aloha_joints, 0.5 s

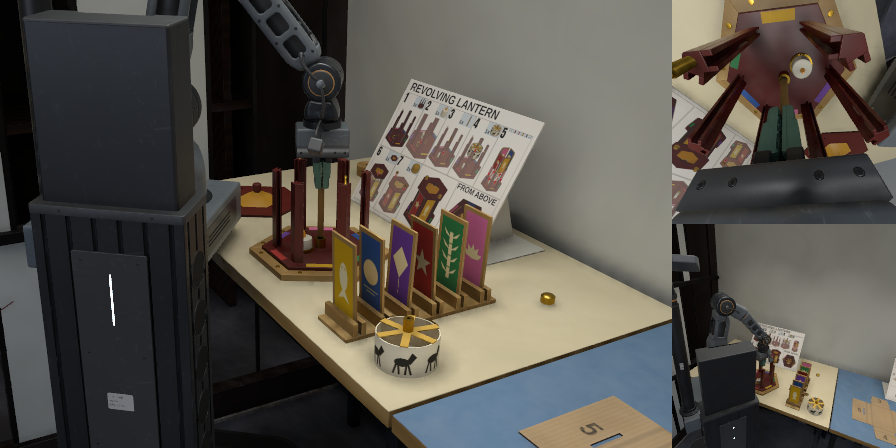R joints 85 2 139 1 39 80, 88 -285 953, 1 0 -100, -25 97 0, 3. Torso joints 506. Base. Camera -1350 -533 1449, 92 14 -37, 16 -99 2
[1.477, 0.037, 2.432, 0.014, 0.672, 1.402, 0.03, 0.506, 0.000, 0.000, 0.000]

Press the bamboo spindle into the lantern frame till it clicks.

[1.479, 0.064, 2.440, 0.015, 0.635, 1.400, 0.00, 0.506, 0.000, 0.000, 0.000]
